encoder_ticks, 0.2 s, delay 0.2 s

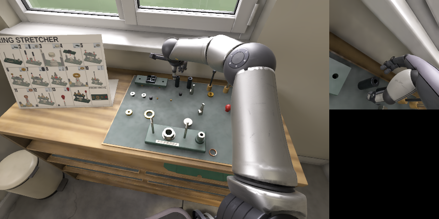R joints 121 26 29 66 97 56 -95, 649 -287 888, 0 0 -100, 64 -77 0, 52, tips 13 7 104, 20 72 105, 5 72 105, -9 34 55. Torso joints 682. Base. Head -20 51. Camera 123 -28 1348, 59 -21 -78, -34 -94 0
3420,2345,2383,2803,3147,2685,967,52,13,7,104,20,72,105,5,72,105,-9,34,55,682,0,0,2048,1819,2631

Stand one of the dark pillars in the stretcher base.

3411,2346,2380,2804,3141,2676,975,47,13,12,104,20,68,105,5,68,105,-9,34,56,682,0,0,2048,1820,2631
